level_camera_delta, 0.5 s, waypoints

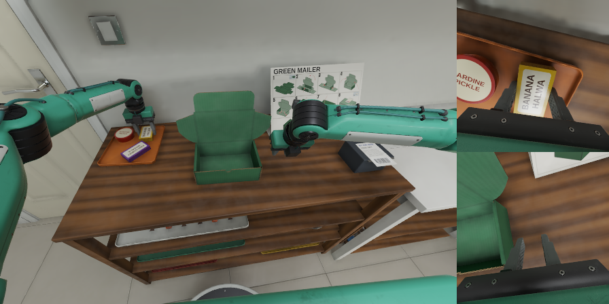R 177 419 421, -3 90 43, 100 0 6, 31. L -373 507 632, 0 100 0, 98 0 17, 54. Base. Head -5 45. Camera 527, 0 71 71, 100 0 0

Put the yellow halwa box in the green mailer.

R500500500 L499465500500500500496 B500500500
